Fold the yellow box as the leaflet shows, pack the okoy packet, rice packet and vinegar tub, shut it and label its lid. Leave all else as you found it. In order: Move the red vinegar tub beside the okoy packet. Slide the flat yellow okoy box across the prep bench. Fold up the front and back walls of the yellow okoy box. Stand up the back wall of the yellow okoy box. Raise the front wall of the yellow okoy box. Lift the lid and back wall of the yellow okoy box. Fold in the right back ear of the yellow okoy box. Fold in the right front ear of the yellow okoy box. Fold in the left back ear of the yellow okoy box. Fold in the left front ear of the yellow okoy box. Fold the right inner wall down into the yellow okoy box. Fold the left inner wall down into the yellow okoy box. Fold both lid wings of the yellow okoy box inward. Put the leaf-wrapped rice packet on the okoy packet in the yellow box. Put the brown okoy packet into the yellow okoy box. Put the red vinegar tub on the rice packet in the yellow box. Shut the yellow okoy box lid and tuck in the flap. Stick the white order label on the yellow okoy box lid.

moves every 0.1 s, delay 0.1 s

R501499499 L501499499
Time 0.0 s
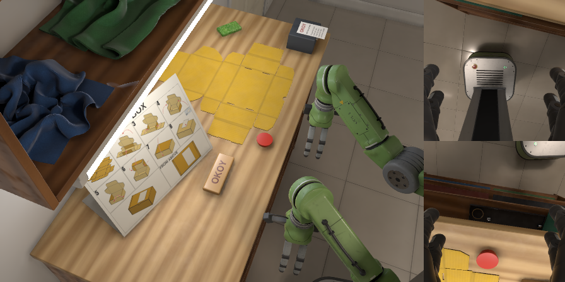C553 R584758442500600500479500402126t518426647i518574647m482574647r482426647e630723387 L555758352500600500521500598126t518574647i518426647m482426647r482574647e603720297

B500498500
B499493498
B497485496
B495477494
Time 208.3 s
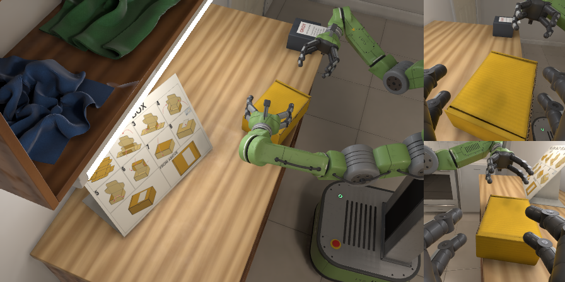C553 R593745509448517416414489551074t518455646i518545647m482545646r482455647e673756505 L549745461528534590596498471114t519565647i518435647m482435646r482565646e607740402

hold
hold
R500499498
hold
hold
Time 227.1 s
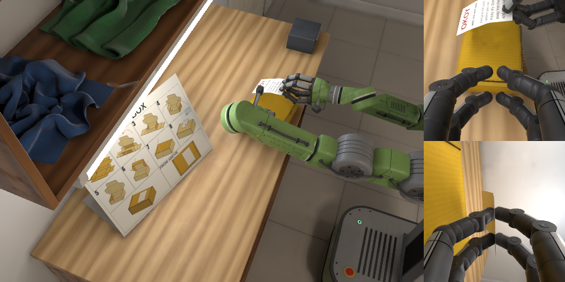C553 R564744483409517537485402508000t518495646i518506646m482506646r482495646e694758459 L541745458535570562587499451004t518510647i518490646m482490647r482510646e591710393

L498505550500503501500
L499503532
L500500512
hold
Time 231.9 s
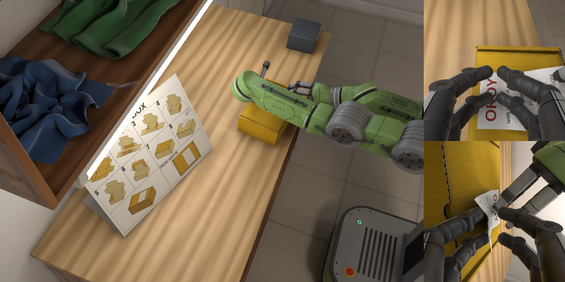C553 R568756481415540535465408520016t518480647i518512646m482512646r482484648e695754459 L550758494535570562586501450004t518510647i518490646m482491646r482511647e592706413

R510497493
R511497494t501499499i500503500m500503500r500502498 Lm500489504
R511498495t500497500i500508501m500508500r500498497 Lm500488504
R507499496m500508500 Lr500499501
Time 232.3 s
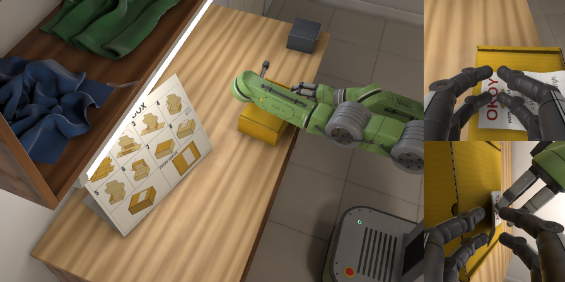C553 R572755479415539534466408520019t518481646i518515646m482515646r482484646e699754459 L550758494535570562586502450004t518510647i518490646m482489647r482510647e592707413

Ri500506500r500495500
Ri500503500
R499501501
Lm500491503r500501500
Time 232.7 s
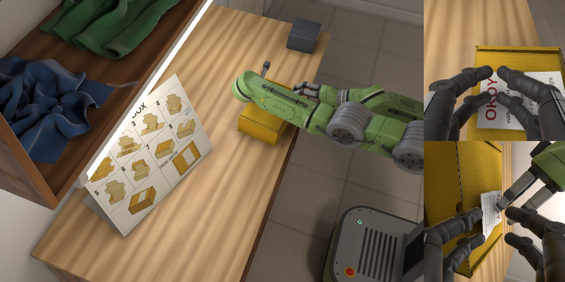C553 R573755478415540534466408521025t518479646i518521647m482521646r482480646e699754459 L550758493535570562586502450004t518510647i518490646m482489647r482510647e592707412

hold
hold
Lm500491504
R502498501 Lm500491504
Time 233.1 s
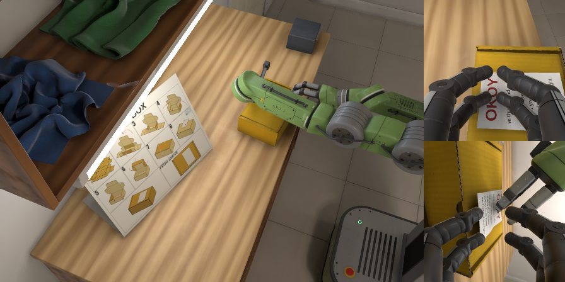C553 R573755478415540534466408521025t518479646i518521647m482521646r482480646e699754459 L550758494535570562586502450004t518510647i518490646m482489646r482510646e592707412

R509491501
R514486507t500495500i500505500m500505500r500494500 L503512498499497499500m500491504
R516485519t500489500i500511500m500511500r500489500 L504510497499491499500m500491504e514542491
R516486529t500485500i500515500m500516500r500484500 L506507496499486499500
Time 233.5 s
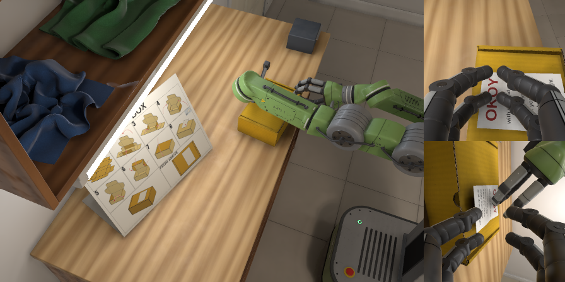C553 R578750482415540534465408521035t518474647i518525647m482525647r482474646e703753459 L550758494531570564589502455004t518510647i518490646m482489647r482510647e595714411

R515486534t500483500i500517500m500518500r500483500 L513506492499488498500m500492504
R514485537i500513500 L524507485499494498500
R513486541r500493500 L533508480m500498501
R510485544i500503500 L538510478499500498500m500506499
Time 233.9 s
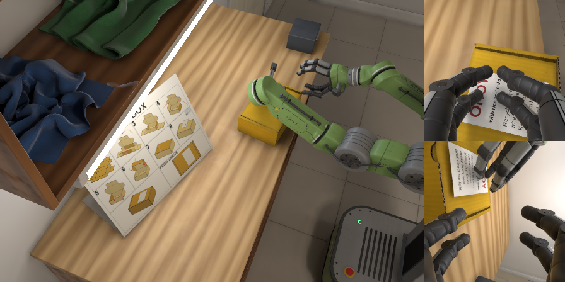C553 R584744498415540534465409521068t518458647i518542647m482542647r482458647e704751457 L558758489523570567594503465004t518510647i518490646m482475651r482511647e605731405

R506487546 L534509483m500511498
R502489549 L526509493m500514497
R500493539 L517509505m500518495
R500496520 L511508514m500516495
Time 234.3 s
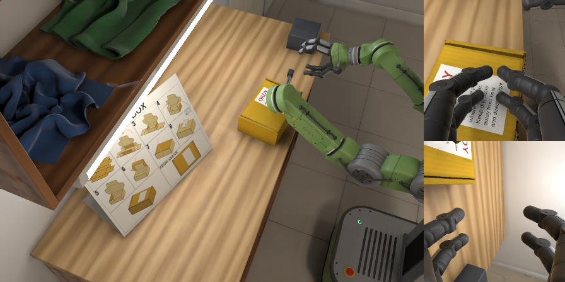C553 R585740516415540534465408521069t518457647i518543647m482543647r482458647e697750460 L568758486523570567594503466004t518510647i518490646m482484649r482510647e613738401

R501499505 L501506518m500513496
L487504518
L473503519m500502500
L465504521m500496501
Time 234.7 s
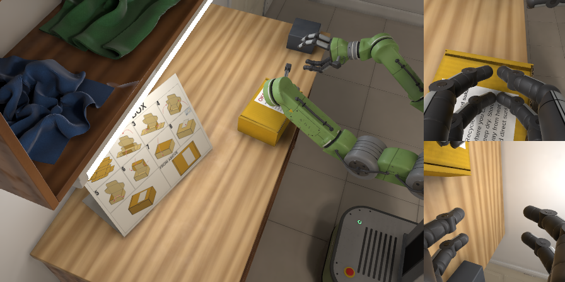C553 R586739517415540534466408521069t518457647i518543647m482543647r482458647e696750460 L563759494525570566594500465004t518510647i518490646m482496645r482512647e608731407

L467504518m500494501r500498500
L476504511m500495501
L482505497r500495499
L482505480m500497501
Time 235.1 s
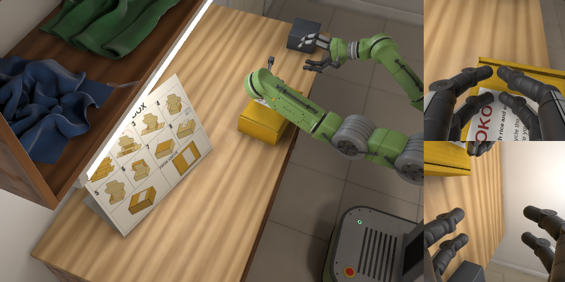C553 R585740518415540534465408521069t518457647i518543647m482543647r482458647e696750460 L553758499526570566593500465004t518510647i518490646m482491646r482513647e599718412

L483506470m500498501r500494499
L486505471
L494505478
L505505484
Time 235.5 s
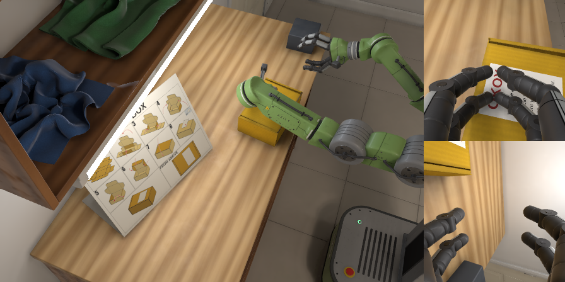C553 R585739518415540534465408521069t518457647i518543647m482543647r482458647e696750460 L547758489524570567594501465004t518510647i518490646m482491646r482507646e597720407

L517506485m500497501
L527506483m500498501r500502500
L534507480
L540507477r500502500
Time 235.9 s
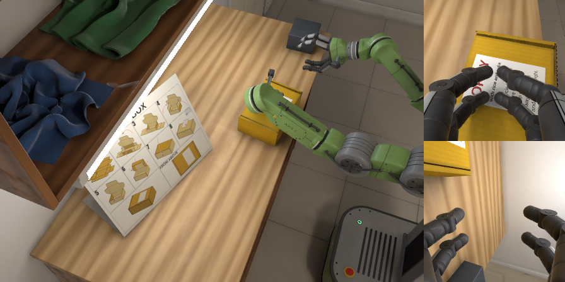C553 R585740518415540534465408521069t518457647i518543647m482543647r482458647e696750460 L555758483523570567594502466004t518510647i518490646m482486647r482508646e605731401

L534502479m500504500
L518492486
L505487493m500505499
L500489497m500502499
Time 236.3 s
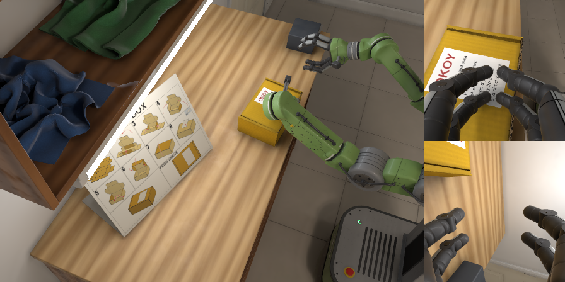C553 R585739518415540534465408521069t518457647i518543647m482543647r482458647e696750460 L564756477524571567594501466004t518510647i518490646m482490647r482510646e611736397

hold
Lm500499500
hold
hold
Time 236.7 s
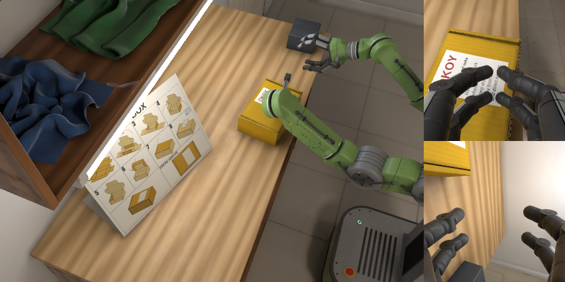C553 R585739518415540534465408521069t518457647i518543647m482543647r482458647e696750460 L564755477525571566594500465004t518510647i518490646m482490647r482510646e611736397

R501500499
R500500498
hold
hold
hold
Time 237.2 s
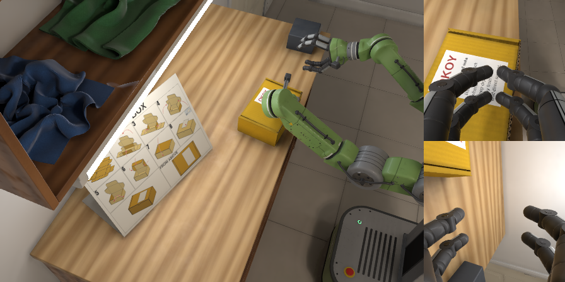C553 R585740517415540534465409521069t518457647i518543647m482543647r482458647e696750460 L564755477525571566594500465004t518510647i518490646m482490647r482510646e611736397

L491486484t500506500i500494500m500495500r500506500e492497495
L481474469t500511500i500489500m500489500r500512500
L474470461t500515500i500484500m500484500r500516500
L473474460t500517500i500482500m500482500r500518500
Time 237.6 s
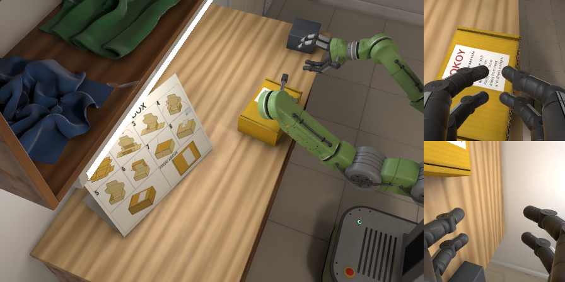C553 R585740517415540534465408521069t518457647i518543647m482543647r482457647e696751460 L557747467524570567594500465024t518521647i518480647m482480647r482520646e606732394

R501500499 L471476460t500517500i500482500m500482500r500518500
L469479461t500517500i500482500m500482500r500518500
L467482462
L468485465
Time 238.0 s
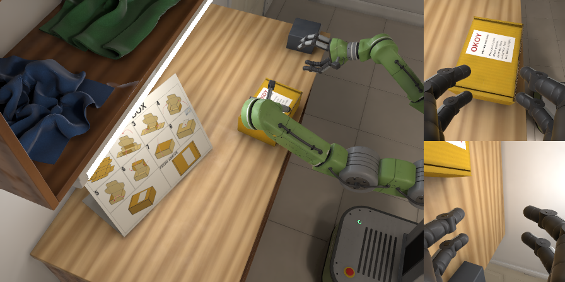C553 R585740517415540534465408521069t518457647i518543647m482543647r482457647e696751460 L544739451525570567594500465066t518542647i518460647m482460647r482541646e597722387

L479491477
hold
L501499499
hold
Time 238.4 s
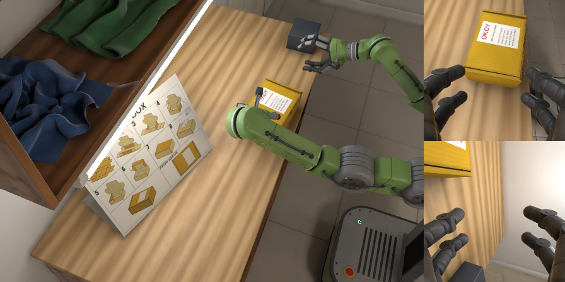C553 R585740517415540534465408521069t518457647i518543647m482543647r482457647e696751460 L538737445525570567594500465070t518543647i518457647m482457647r482543646e593717385

hold
hold
L501500500
hold
hold
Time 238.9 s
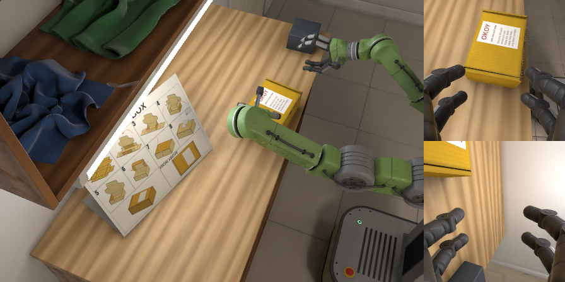C553 R585740517415540534465409521069t518457647i518543647m482543647r482457647e696751460 L538737445525571566594500465070t518543647i518457647m482457647r482543646e594717385

L502499500
hold
hold
hold
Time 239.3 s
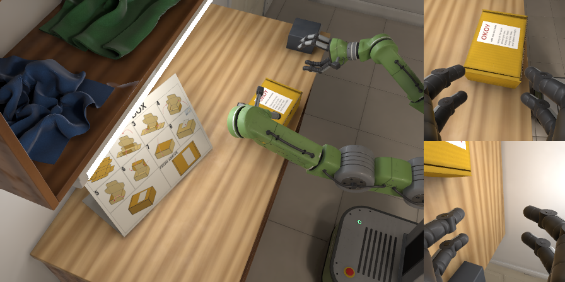C553 R585740517415540534465408521069t518457647i518543647m482543647r482457647e696751460 L538737445525571566594500465070t518543647i518457647m482457647r482543646e594717385

hold
hold
hold
hold
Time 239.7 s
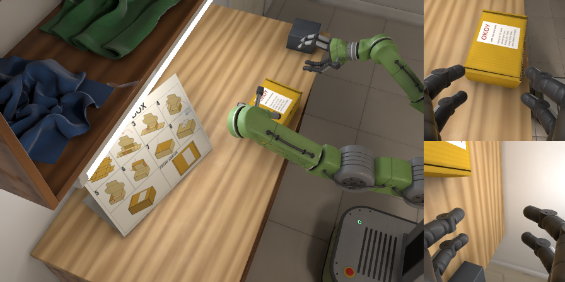C553 R585740517415540534465408521069t518457647i518543647m482543647r482457647e696751460 L538737445525571566594500465070t518543647i518457647m482457647r482543646e594717385

done
